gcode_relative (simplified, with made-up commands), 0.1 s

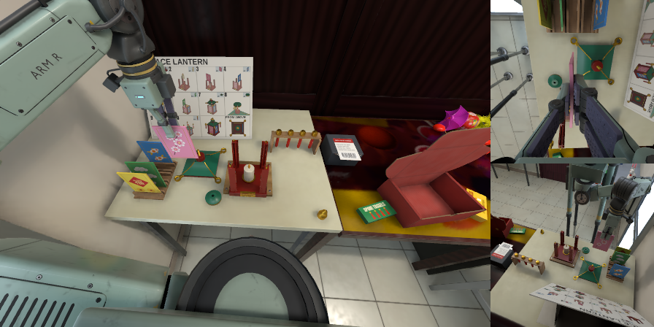R 570 219 248, 4 -3 -100, 100 1 4, 4. Base. Camera 232 5 547, 63 4 -78, 7 -100 0

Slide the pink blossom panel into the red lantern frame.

G91 G1 X-3.3 Y-21.3 Z8.2 A-0.5 B0.1 C0.0 S0.3
